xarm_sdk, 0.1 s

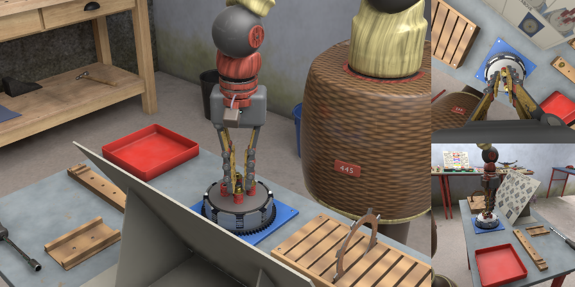R 493 -98 105, -1 -1 -100, 45 -89 0, 16. Camera 1154 331 620, -71 -51 -49, -57 82 -3
arm.set_servo_cartesian([492.8, -97.8, 105.1, 179.8, 0.6, 27.0])
arm.set_gripper_position(104)

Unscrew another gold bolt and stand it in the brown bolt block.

arm.set_servo_cartesian([494.0, -98.7, 95.2, 180.1, 0.3, 27.0])
